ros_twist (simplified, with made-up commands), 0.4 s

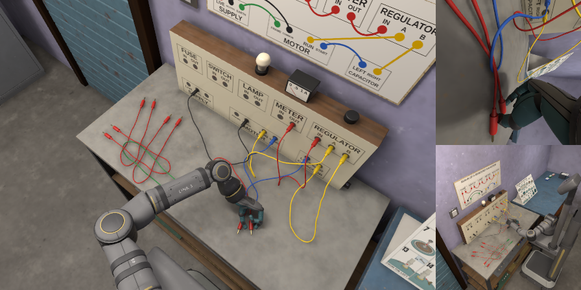R 403 19 812, -53 -40 -74, 60 -80 0, 11, tips 13 22 104, 13 54 105, 5 36 62. Base. Camera 143 -58 1739, 40 32 -86, 62 -79 0

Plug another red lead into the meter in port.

twist: {linear: {x: 0.006, y: 0.003, z: -0.002}, angular: {x: 0.00, y: 0.00, z: 0.00}}
gripper: {position: 0.000}
thumb: {thumb_x: 0.003, thumb_y: 0.026, thumb_z: -0.009}
index: {index_x: 0.003, index_y: -0.024, index_z: -0.010}
middle: {middle_x: 0.001, middle_y: 0.001, middle_z: -0.004}
cmd_vel: {linear: {x: 0.000, y: 0.000}, angular: {z: 0.000}}
